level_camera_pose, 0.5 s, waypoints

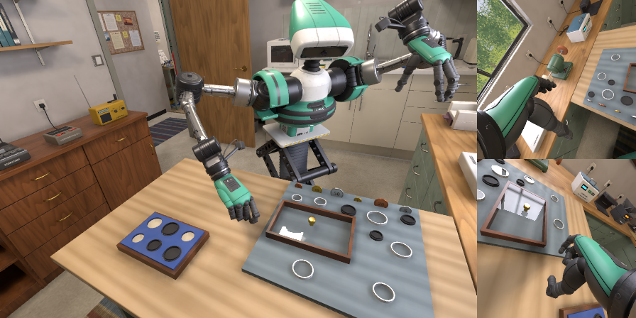R -24 488 520, 4 100 3, 64 -1 -77, 36, tips 15 12 111, 15 82 112, 7 44 74, -10 40 66, -21 39 59. L 478 201 655, 0 100 0, -40 0 92, 96, tips 15 12 123, 21 -106 124, 4 -106 125, -13 -107 122, -28 -104 102. Base. Camera 564, -4 49 87, 100 8 0
R494622380504600503564499423036t500500500i500500500m500500500r500500500l500500500 L620550414500600500460500592096t500500500i500500500m500500500r500500500l500500500 B500500500

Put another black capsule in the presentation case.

R543623389502600501582499442036i499500500r500500499
